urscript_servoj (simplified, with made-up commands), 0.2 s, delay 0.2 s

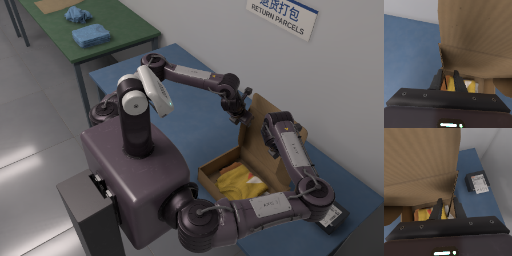R joints 91 27 -91 89 -77 -31 157, 629 -109 1102, 55 -9 -83, -16 -99 0, 26. L joints 94 32 -95 91 -71 -27 150, 638 126 1103, 56 4 -83, 8 -100 0, 28. Torso joints 845. Base. Camera -192 -499 2042, 46 54 -70, 78 -62 4
right: servoj([1.5963, 0.4785, -1.5878, 1.5541, -1.3471, -0.5378, 2.7472])
right: rq_move(194)
left: servoj([1.6418, 0.5532, -1.6541, 1.5817, -1.2351, -0.4733, 2.6196])
left: rq_move(191)
set_torso([0.845])
set_base([0.000, 0.000, 0.0000])

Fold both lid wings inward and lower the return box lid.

right: servoj([1.5916, 0.4215, -1.5823, 1.5236, -1.3576, -0.5464, 2.7731])
right: rq_move(196)
left: servoj([1.6370, 0.4958, -1.6443, 1.5544, -1.2547, -0.4804, 2.6507])
left: rq_move(193)
